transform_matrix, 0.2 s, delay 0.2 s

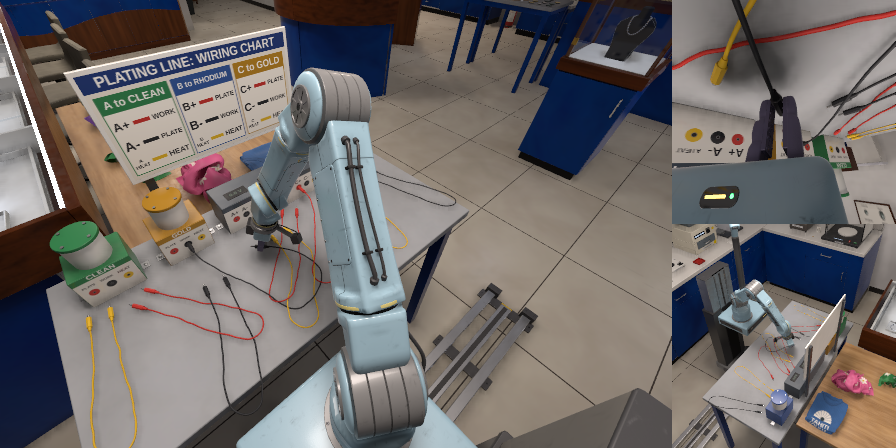R 547 -59 57, 18 20 -96, -75 66 0, 11. Base. Camera 1 132 714, 52 -45 -73, -65 -76 0
matrix: -0.638 -0.748 0.181 0.547 -0.721 0.664 0.198 -0.059 -0.269 -0.004 -0.963 0.057; gripper: 0.011
base: 0.000 0.000 0.000

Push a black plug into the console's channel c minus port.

matrix: -0.792 -0.568 0.224 0.560 -0.548 0.823 0.148 -0.122 -0.269 -0.006 -0.963 0.090; gripper: 0.000
